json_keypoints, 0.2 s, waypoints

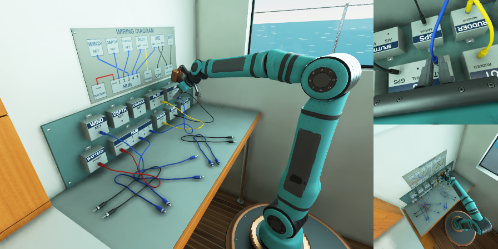R 712 -187 192, 71 0 -70, 0 100 0, 12. Camera 107 696 531, 47 -76 -44, -86 -51 -4
{"arm": {"points": [626.6, -186.6, 276.2, 711.7, -202.4, 191.6, 711.8, -170.7, 191.7]}}

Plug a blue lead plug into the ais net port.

{"arm": {"points": [632.7, -187.1, 276.9, 717.7, -197.2, 192.3, 717.8, -177.0, 192.3]}}
